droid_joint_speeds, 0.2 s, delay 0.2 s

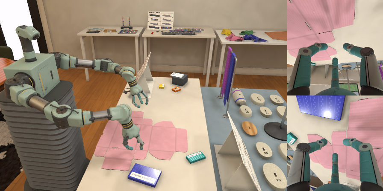R joints 79 28 -76 51 -129 88 32, 708 -263 100, 26 10 -96, -79 60 -15, 48, tips 0 -32 147, 28 16 146, -28 16 146. L joints 74 27 -72 77 -146 92 127, 676 152 115, 39 -9 -92, -25 95 -20, 48, tips 0 32 147, 27 -16 146, -28 -16 147. Torso joints 349. Base. Camera 896 -1203 942, -13 86 -48, 99 14 -2

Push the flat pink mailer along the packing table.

[0.00, 0.00, 0.00, 0.00, 0.00, 0.00, 0.00, 0.66, 0.000, 0.000, 0.000, 0.000, 0.000, 0.000, 0.000, 0.000, 0.000, 0.00, 0.00, 0.00, -0.01, 0.00, 0.00, 0.00, 0.66, 0.000, 0.000, 0.000, 0.000, 0.000, 0.000, 0.000, 0.000, 0.000, 0.000, 0.000, 0.000, 0.00]
